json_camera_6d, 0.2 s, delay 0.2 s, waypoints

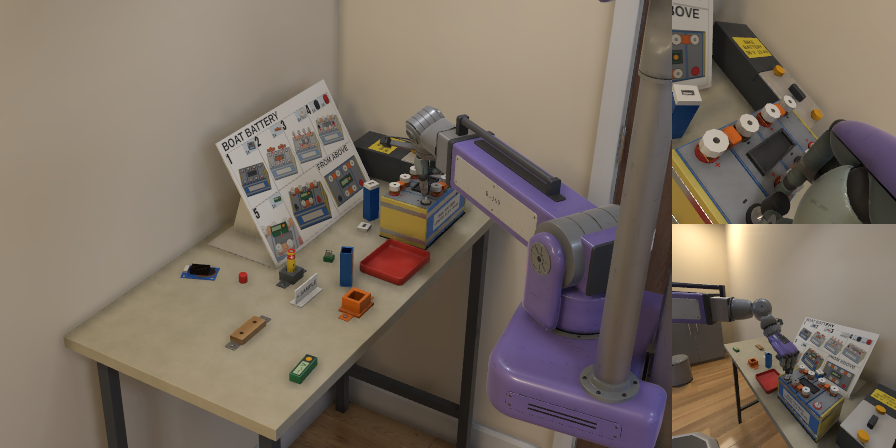R 198 -82 2323, 0 86 51, 27 -50 83, 0, tips 16 36 121, 16 64 122, 7 33 70, -8 29 64, -17 31 57. Base. Camera 1245, 0 -86 -50
{"arm": {"position": [0.198, -0.082, 2.323], "rotation": [-0.963, -0.135, 0.235, 0.271, -0.496, 0.825], "gripper": 0.000, "thumb": [0.016, 0.036, 0.121], "index": [0.016, 0.064, 0.122], "middle": [0.007, 0.033, 0.070], "ring": [-0.008, 0.029, 0.064], "little": [-0.017, 0.031, 0.057]}, "base": [0.000, 0.000, 0.000]}

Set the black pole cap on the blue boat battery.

{"arm": {"position": [0.200, -0.075, 2.324], "rotation": [-0.963, -0.127, 0.240, 0.270, -0.521, 0.810], "gripper": 0.000, "thumb": [0.018, 0.048, 0.116], "index": [0.017, 0.052, 0.120], "middle": [0.007, 0.033, 0.070], "ring": [-0.008, 0.028, 0.064], "little": [-0.016, 0.031, 0.058]}, "base": [0.000, 0.000, 0.000]}
